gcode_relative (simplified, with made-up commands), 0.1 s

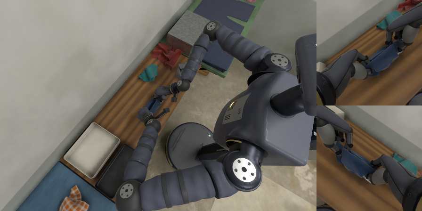R 457 -10 23, -2 24 -97, 98 17 2, 0, tips 17 44 123, 24 57 125, 5 54 124, -10 43 56, -22 42 51. L 464 108 30, -5 -24 -97, -96 28 -2, 0, tips 17 -43 123, 24 -55 125, 6 -49 123, -10 -43 56, -22 -41 51. Base. Camera 311 347 876, 14 -35 -92, -85 -52 7

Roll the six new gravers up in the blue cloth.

G4 P0
